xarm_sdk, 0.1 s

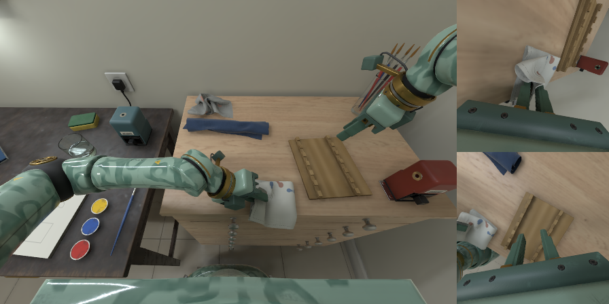R 460 -297 963, 17 19 -97, 71 -71 -1, 30. L 330 -84 846, 0 -74 -67, -1 -67 74, 11. Base. Head 0 55. Camera 172 0 1281, 57 0 -82, 0 -100 0
right.set_servo_cartesian([459.7, -297.1, 962.7, -179.3, -14.8, 44.8])
right.set_gripper_position(232)
left.set_servo_cartesian([329.9, -84.4, 845.6, 132.4, -0.2, -0.3])
left.set_gripper_position(86)
base.move(0.0, 0.0, 0.0)
head.move(0.0, 54.9)

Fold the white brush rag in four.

right.set_servo_cartesian([459.8, -297.1, 962.7, -179.3, -14.8, 44.8])
left.set_servo_cartesian([329.4, -86.5, 847.1, 132.4, -0.2, -0.3])
left.set_gripper_position(171)
base.move(0.0, -0.2, 0.0)
